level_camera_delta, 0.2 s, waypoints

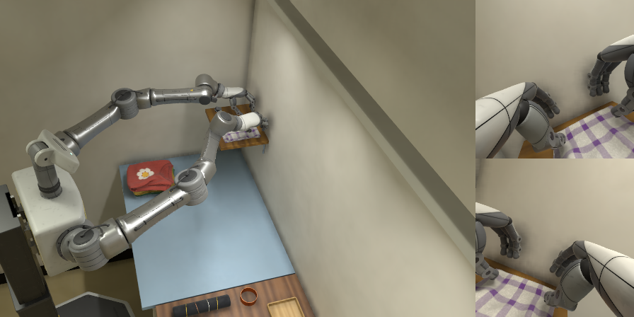R 169 1244 1547, 30 84 46, 86 -44 24, 38, tips 14 23 134, 25 77 135, 7 77 135, -11 78 131. L 134 1244 1657, 49 87 -10, -84 45 -30, 38, tips 14 -23 134, 25 -77 135, 7 -77 135, -11 -78 132. Base. Camera 2435, 5 68 73, 100 -7 0

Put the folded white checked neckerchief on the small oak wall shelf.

R494476497500501499509t500496500i500505500m500505500r500505500 L494477496500501499509t499504500i500496500m499497500r500496500 B500501500
